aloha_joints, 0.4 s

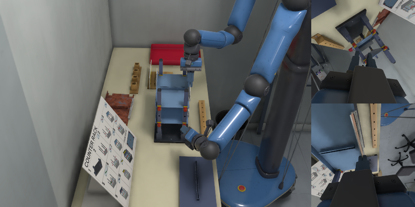R joints -37 15 100 9 -105 138, 433 91 273, 3 22 -98, -99 14 0, 1. L joints 40 23 44 60 -103 9, 480 304 175, 24 -90 -36, 70 -10 70, 24. Torso joints 832. Base. Camera 717 1419 1246, -7 -77 -63, -100 10 0
[0.696, 0.397, 0.768, 1.045, -1.794, 0.164, 0.26, -0.641, 0.256, 1.740, 0.163, -1.839, 2.406, 0.01, 0.832, 0.000, 0.000, 0.000]

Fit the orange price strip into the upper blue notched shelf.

[0.696, 0.399, 0.765, 1.045, -1.793, 0.163, 0.26, -0.641, 0.260, 1.708, 0.163, -1.822, 2.403, 0.00, 0.831, 0.000, 0.000, 0.000]
